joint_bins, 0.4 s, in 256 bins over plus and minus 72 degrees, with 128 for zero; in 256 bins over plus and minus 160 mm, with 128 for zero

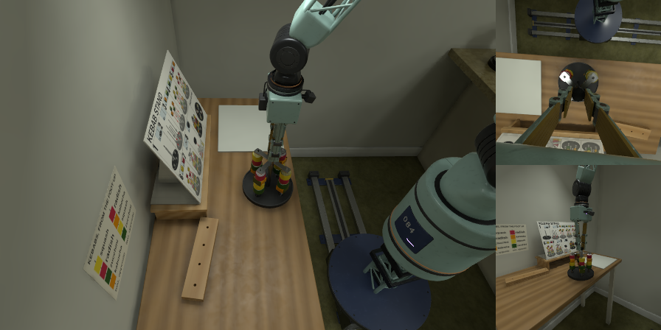R joints 29 26 125 0 29 167, 546 -286 202, 0 0 -100, 28 96 0, 32. Torso joints 158. Base. Camera 821 286 874, -20 -61 -77, -96 26 5

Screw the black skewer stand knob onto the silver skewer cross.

128 128 128 128 128 128 63 128 128 128 128
